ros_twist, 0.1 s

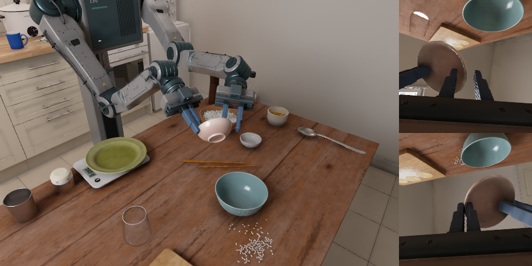R 804 -233 234, 84 -21 -51, 24 97 -1, 4. L 860 -155 231, 45 -76 -47, 84 54 -8, 29. Camera 1206 -719 631, -53 65 -55, 77 64 2

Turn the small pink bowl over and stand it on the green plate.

right_twist: {linear: {x: 0.000, y: 0.000, z: 0.000}, angular: {x: 0.00, y: 0.00, z: 0.00}}
right_gripper: {position: 0.000}
left_twist: {linear: {x: -0.016, y: 0.041, z: 0.020}, angular: {x: 0.00, y: 0.00, z: 0.00}}
left_gripper: {position: 0.029}
